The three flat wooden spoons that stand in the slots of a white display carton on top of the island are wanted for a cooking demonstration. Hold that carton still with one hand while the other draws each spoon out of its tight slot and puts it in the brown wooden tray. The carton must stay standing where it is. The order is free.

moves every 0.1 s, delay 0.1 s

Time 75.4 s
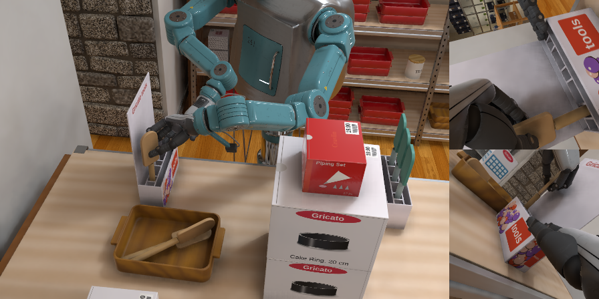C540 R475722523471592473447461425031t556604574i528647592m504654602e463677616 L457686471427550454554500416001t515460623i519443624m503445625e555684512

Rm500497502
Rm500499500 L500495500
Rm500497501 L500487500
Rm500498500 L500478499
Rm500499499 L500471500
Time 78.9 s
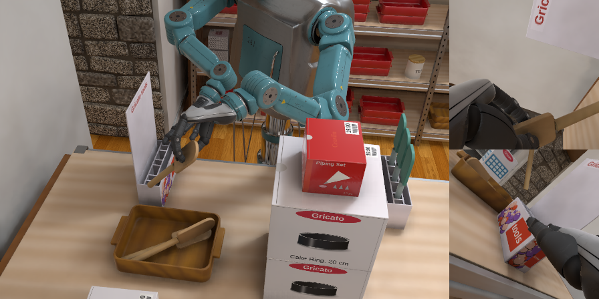C540 R475722523471592473446461425029t556604574i527643597m504653602e463677616 L480667443466572440584552514001t515461624i521444625m501446624e567682508

Ri500497504 L501506496509485506500
L501505496509485506500
L502505496509485506500
L502506496508485506500
Ri500495505 L502506496508485506500t504464481m504513493
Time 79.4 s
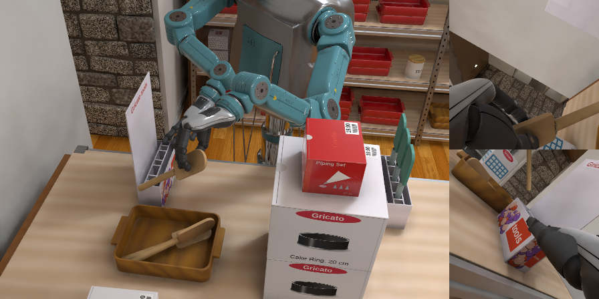C540 R475722523471592473446461425029t556604574i527644597m504653602e463677616 L481671441474579444570555545001t515461624i521444625m501446624e563686510

L502505495509485506500
Ri501496504 L502505496509485506500
Ri501497503 L501507497509484506500
L502509497508484506500
L502512499508485507500
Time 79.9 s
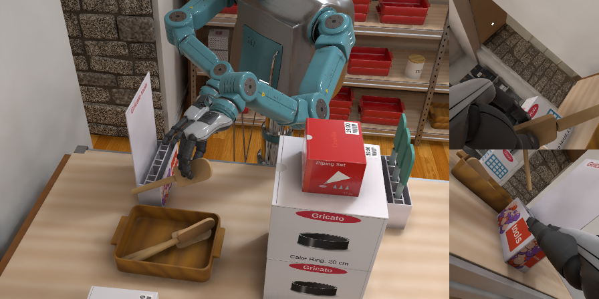C540 R475722523471592473446461425029t556604574i527643597m504653602e463677616 L483674439479585451546552572001t515461624i521445624m506445625e556686513

L502515500507485507500
Ri500497503 L501518502506484507500
L500521504506484508500
L501523505506484508500
Rm499498502 L501524505505484508500
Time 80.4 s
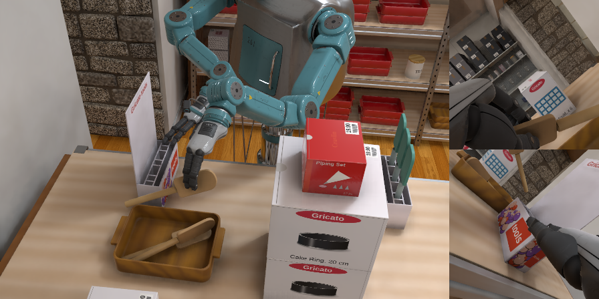C540 R475722523471592473446461425029t556604574i527643597m505653602e463677616 L483684441480588457515546587001t515461624i521445624m506445625e550690517

L500524505505484508500
L501525505505484508500
L501524506505484508500
L500524506505485508500
L498526503506486507500
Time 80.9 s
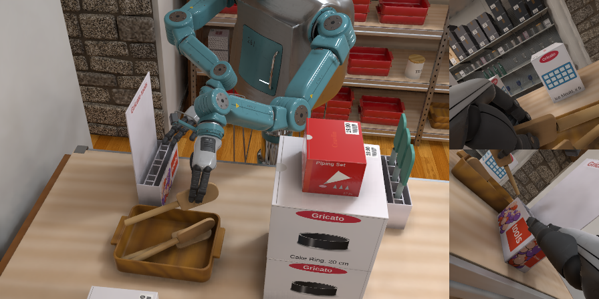C540 R475722523471592473446461425029t556604574i527643597m504653602e463677616 L484697444479589459482537591001t515461624i521445624m506445625e545695522

L494527499506487506500
L491526496505490504500
Ri501497504 L491523493503494503500
L494518491502497502500
L498513491
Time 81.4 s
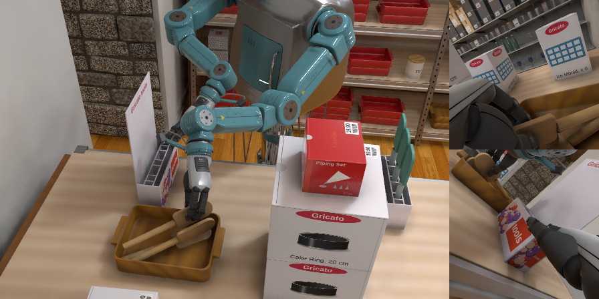C540 R475722523471592473446461425029t556604574i527644597m504653602e463677616 L480711442478590463462527589001t515461624i521445624m506445625e539693526

Rm500499502 L501508493t505463479i498521489
Ri500497503 L501503496
hold
Rm499500500 L500500500
Rm500499501
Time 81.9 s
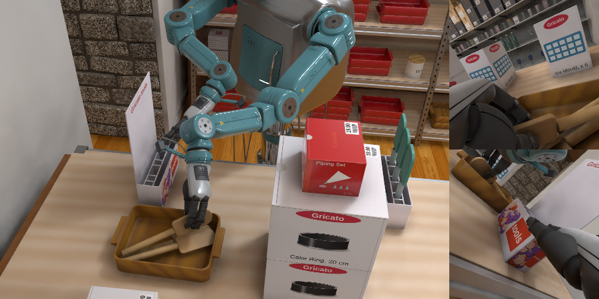C540 R475722523471592473446461425030t556604574i527643597m504654602e463677616 L480714440478591464462526589001t515461624i522445624m506445625e537690526

Lt503475489i498514494m499510495
Rm500499501 Lt501494498i499503499m500503499
Lt500501500i500499500m500499500
Rm500498502 Lt500501500i500499500m500499500
Ri500497504 Lt500501500i500498500m500498500
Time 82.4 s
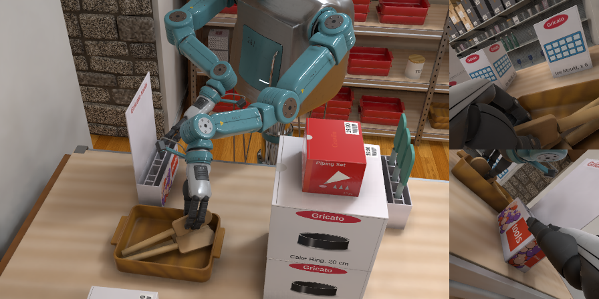C540 R475722523471592473446461425030t556604574i527644596m504654601e463677616 L481714440478591464462526589005t515464624i522443625m506443625e538690526

Rm500497502 Lt500501500i500498500m500498500
Lt500507499i500493500m500493499
Ri501497503 Lt500507500i500493501m499494500
Ri501498502m499497503 Lt500505500i499495500
Ri501497503 Li499499500m499499500
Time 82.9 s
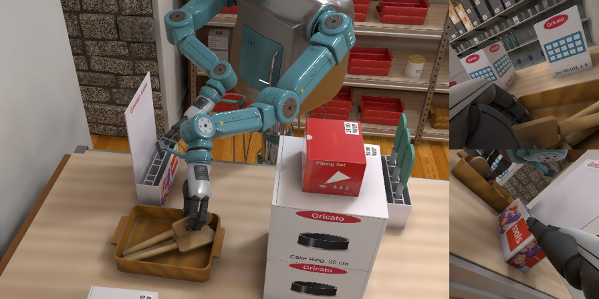C540 R475722523471592473446461425029t556604574i527644597m504653602e463677616 L481714440478591464462526589019t515470624i522436625m506436625e538690526

Ri500496504 Lm499500500
Rm500498503
hold
Rm500497504
Rm500498503
R500500501m500499502 L500497500t500504500i500495500m500495500
R500491501 L501488503t500510500i500490500m500490500
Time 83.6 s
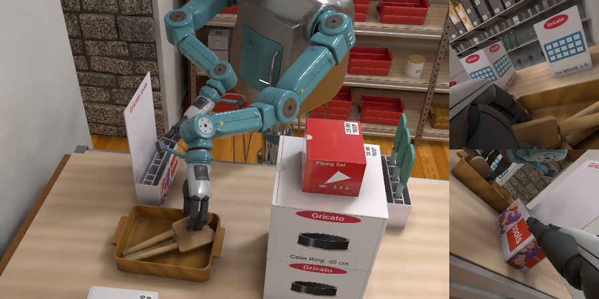C540 R475722523471592473446461425029t556604574i527643597m504653602e463677616 L481714440478591464462526589020t515471624i521436625m504436625e538690526

R502482503 L504477506
R507477509i501500500m500500499 L506465508
R514478518i500503497m500501498 L508457510
R521482527m500502498e492494506 L511454510e503491493
R524486532e493498506 L513455509
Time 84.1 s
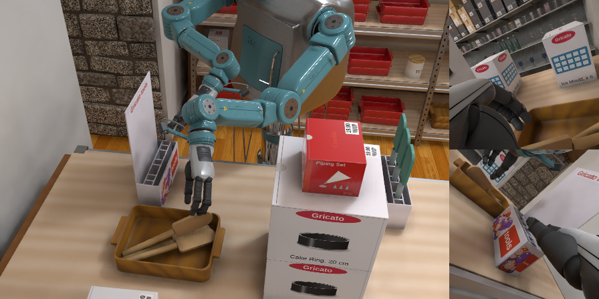C540 R478713527472592474446462425028t556604574i527641599m504652603e461672617 L483699443478590463462526589039t515481624i521426625m504426625e538690525

R524489532 L514457507
R521491528 L513462506
R515493521m500500499 L510472504
R510496513 L506481502
R505499506m500500499 L503492501
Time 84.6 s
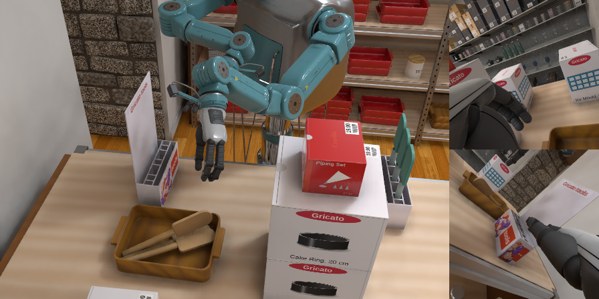C540 R489707542472592473446462425029t556604574i527643597m504653602e459670619 L490678447478590464462526589040t515481624i521426625m504426625e540684521

hold
R500500500m500500501
hold
hold
hold
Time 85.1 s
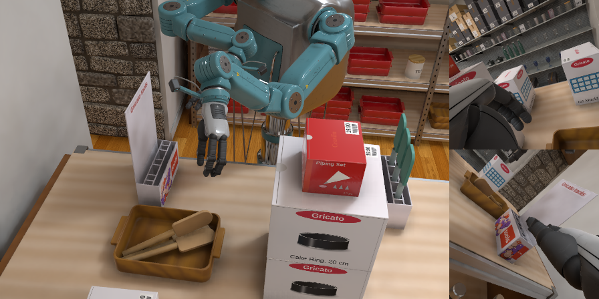C540 R491707544472592474446462425029t556604574i527643597m504654602e459670619 L490676447478591464462526589040t515481624i521426625m504426625e540683521

Rm500500499
hold
Rm500500499
hold
hold
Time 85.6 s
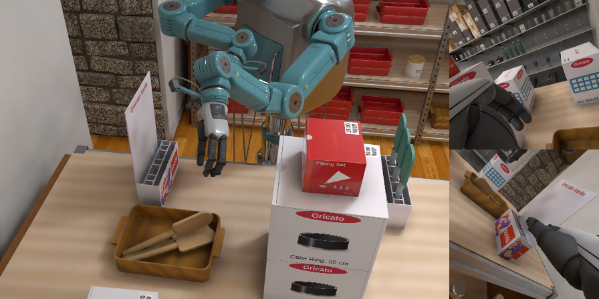C540 R491707544472592474446462425029t556604574i527643597m504653602e459670619 L490676447478591464462526589040t515481624i521426625m504426625e540683521

hold
hold
hold
hold
hold
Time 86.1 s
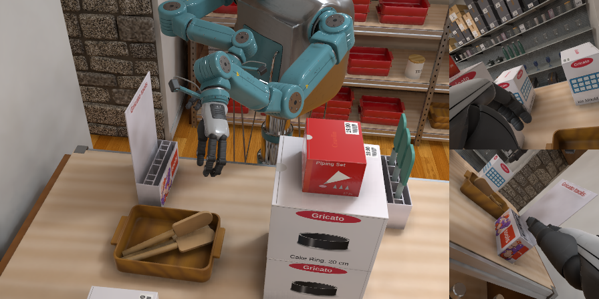C540 R491707544472592474446462425029t556604574i527643597m504653601e459670619 L490676447478591464462526589040t515481624i521426625m504426625e540683521

hold
hold
hold
hold
hold
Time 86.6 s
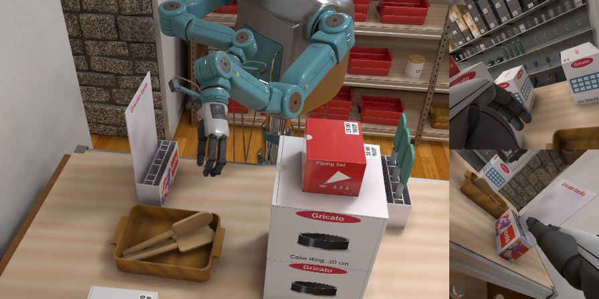C540 R491707544472592474446462425029t556604574i527643597m504653601e459670619 L490676447478591464462526589040t515481624i521426625m504426625e540683521

done
